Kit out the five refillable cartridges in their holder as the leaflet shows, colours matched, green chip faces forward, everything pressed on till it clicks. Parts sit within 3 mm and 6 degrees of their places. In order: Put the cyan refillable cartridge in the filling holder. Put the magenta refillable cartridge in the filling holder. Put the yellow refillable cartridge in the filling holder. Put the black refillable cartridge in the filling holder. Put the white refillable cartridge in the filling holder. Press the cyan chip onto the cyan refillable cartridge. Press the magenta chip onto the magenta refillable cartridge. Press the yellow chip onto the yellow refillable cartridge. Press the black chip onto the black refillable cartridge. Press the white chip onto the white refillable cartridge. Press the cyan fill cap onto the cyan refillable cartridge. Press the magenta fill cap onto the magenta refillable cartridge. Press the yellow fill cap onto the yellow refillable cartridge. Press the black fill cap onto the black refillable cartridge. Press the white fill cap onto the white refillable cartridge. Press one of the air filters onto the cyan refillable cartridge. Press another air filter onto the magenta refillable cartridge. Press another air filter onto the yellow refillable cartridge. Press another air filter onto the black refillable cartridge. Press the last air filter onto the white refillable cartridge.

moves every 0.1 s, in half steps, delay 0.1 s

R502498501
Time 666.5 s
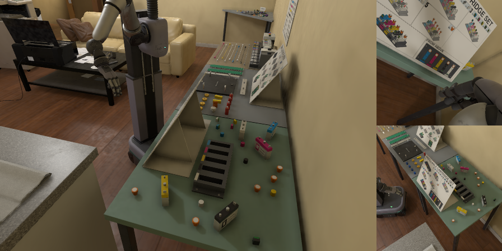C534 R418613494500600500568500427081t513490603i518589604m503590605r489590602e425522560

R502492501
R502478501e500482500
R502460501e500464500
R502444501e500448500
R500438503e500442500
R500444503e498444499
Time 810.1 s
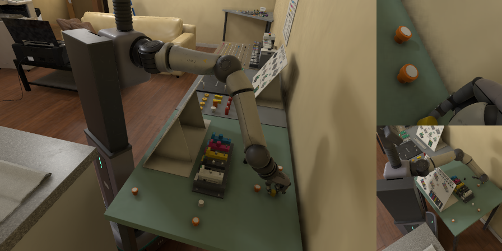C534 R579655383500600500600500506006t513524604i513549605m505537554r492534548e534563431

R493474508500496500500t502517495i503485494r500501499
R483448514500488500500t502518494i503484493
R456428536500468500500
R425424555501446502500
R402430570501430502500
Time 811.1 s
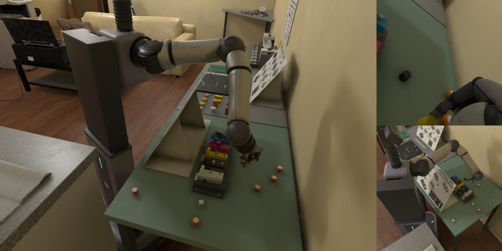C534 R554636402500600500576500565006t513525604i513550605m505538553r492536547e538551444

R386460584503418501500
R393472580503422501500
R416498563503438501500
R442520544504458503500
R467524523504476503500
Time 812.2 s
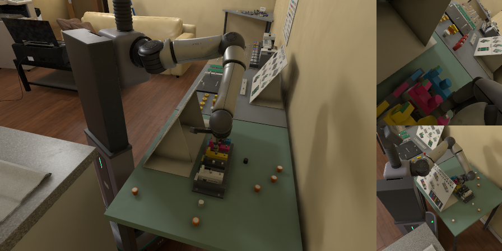C534 R531634419499600502528498596006t513525604i513550605m505538553r492536547e540550454

R503508498495500498500
R502512499495500498500
R500512500
R498512501
R500512500
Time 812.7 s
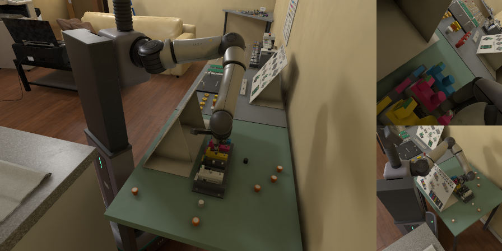C534 R531636418500600499528501596006t513525604i513550605m505538553r492536547e540551455

hold
R499504503
hold
hold
hold
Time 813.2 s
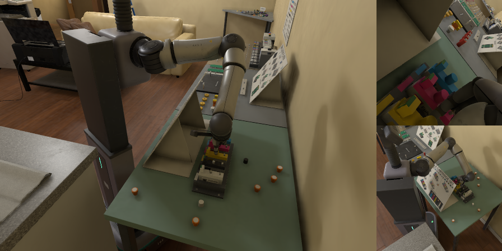C534 R531637418500600499528501596006t513525604i513550605m505538553r492536547e540551454

R500506500t503520493i504480492
R500512500t503521492
R500516500
R500518500i504480491
Ri504479491
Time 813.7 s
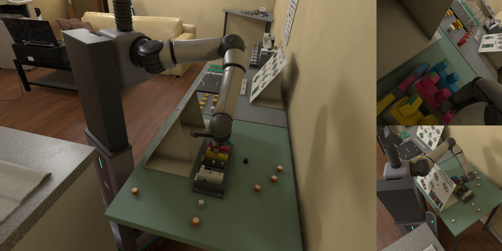C534 R531639418500600499528501596006t514526604i513550606m505538553r492536547e540552453

hold
hold
R501510502
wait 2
R500500500t501515495i502484494
R500496500t501505499i501495499
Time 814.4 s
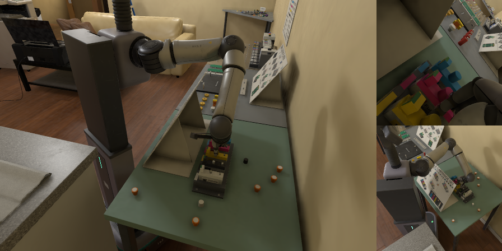C534 R531640418500600499528501596005t514526604i514549605m505538553r492536547e540552453

R501494502t500499500i500501500
R501494502t500498500i500502500
R501492502t500497500i500503500
R499488503t500497500i500504500
R499470503t500490500i500512499m500498503r500499504
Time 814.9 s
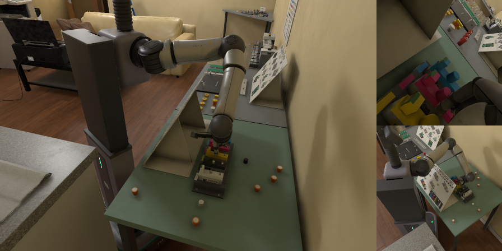C534 R532639418500600499528501596010t514523604i513553606m505538553r492536547e540552453

R505452504t499492500m500499503r500499505
R533456509500494500500t499495500i499507500m500499507r500500506
R563474515500490500500m500499506r500499505
R595502523502484499500m500500505r500499504
R615528526502482499500m500500503
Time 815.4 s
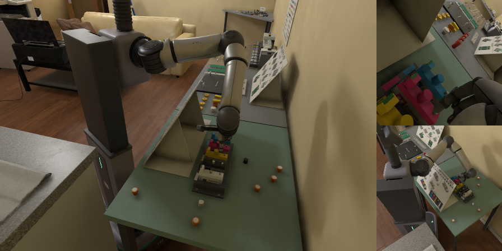C534 R538632419500600499525501597022t513515604i513564606m505536560r492534554e540549458

R624548530502480499500
R621560529502480499500
R593568524
R562566516499490498500
R533548509
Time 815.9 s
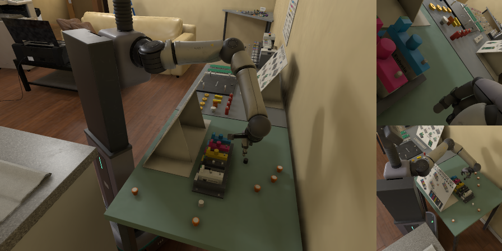C534 R559642424499600500513500599022t513515604i513563606m505536562r492534555e541556457

R514526504499498498500
hold
hold
hold
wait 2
R497508499t500504501i500495500
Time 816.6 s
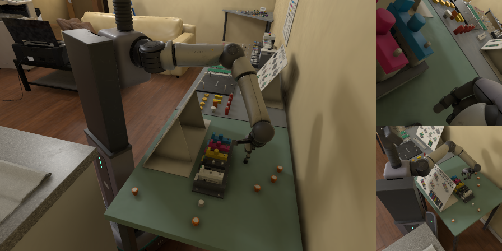C534 R563648425500600500511500599022t513515604i513563606m505536562r492534555e541560455

R499516498i500494500
R501526497t500505500i500494500
R499528498t500506500i500494500
R500528500t499506500i500494500
R498522501t500505500i501493500
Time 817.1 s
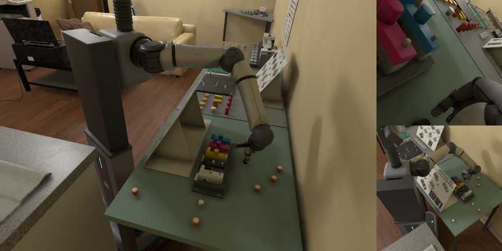C534 R563652425500600500511500599012t513521605i513556606m505536562r492534555e541562454

R498514501t500505500i501493500
Rt500506500i501493500
Rt500504499i500496499
Rt501508497i501491496m500500499r500500499
Rt501513495i502487494m500500497r500500497
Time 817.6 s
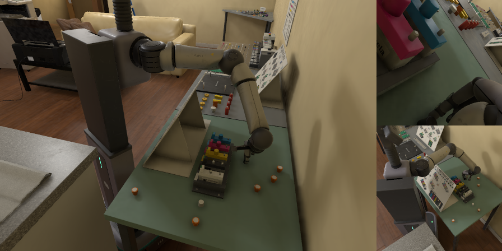C534 R563654425500600500511500599006t512525605i513551606m505536562r492534555e541564453

Rt501514496i502487495
R498500501m500500497
Rm500500497r500500498
Rr500500498
hold
Rt502513496m500500497r500500498
hold
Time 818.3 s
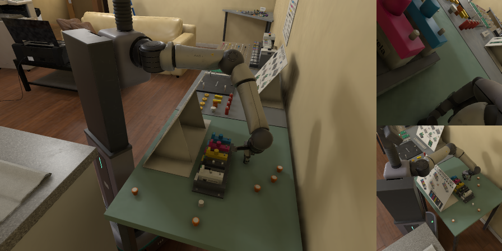C534 R563655424500600500511500599005t512525605i513550605m506536557r492534551e541564453

R498496501t502515495i503485494r500500498
R498470501t502517494i503484493m500501498r500501498
R496442500502502499500i503483493
R480416493502508499500
R457408480500518500500r500501499
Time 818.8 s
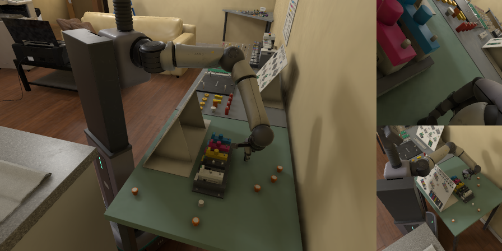C534 R563650424500600500512500599006t513526604i513550605m506538553r492535548e541562454

R425414464500530500500e493438499
R399426451500540500500
R381436442502548499500
R375444439503552501500
R376458441501552502500
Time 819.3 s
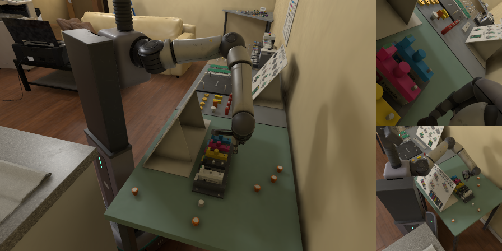C534 R546634416501600501535499594006t513526604i513550605m506538553r492536547e540551454

R385474445501548502500
R413502459500536500500
R445524475500522500500
R471528489
hold
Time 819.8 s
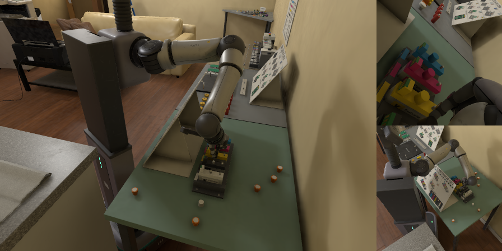C534 R528632406501600501558498581006t513526604i513550605m506538553r492536547e538550445

hold
hold
hold
R503502501496500500500
R503506498494500501500
R503510498494500501500
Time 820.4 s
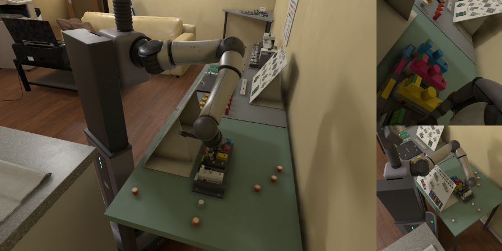C534 R527634406500600500559500581006t513526604i513550605m506538553r492536547e537551443

R500510500496500500500
R501512502
R499512503
hold
hold
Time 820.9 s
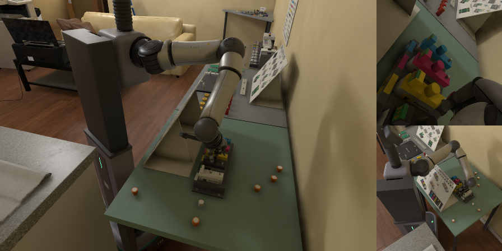C534 R527637406500600498559502581006t513526604i513550605m506538553r492536547e538552443

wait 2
R500504500t502519493i503482493r499501500
R500512500t503521493i504480492
R500516500t503521492m500500499
R501518502i504480491
hold
